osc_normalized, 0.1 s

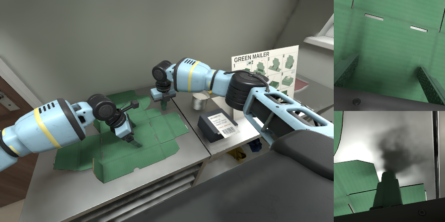R 608 -201 923, 0 0 -100, 1 -100 0, 0. L 499 -28 919, 0 -37 -93, -100 -2 1, 100. Base. Head -22 45. Camera 146 -31 1393, 65 -27 -71, -38 -93 0

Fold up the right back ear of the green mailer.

[0.000, 0.000, 0.000, 0.000, 0.000, 0.000, 1.00, -0.001, -0.001, -0.026, 0.000, 0.000, 0.000, -0.83, 0.000, 0.000, 0.000, 0.000, 0.000]
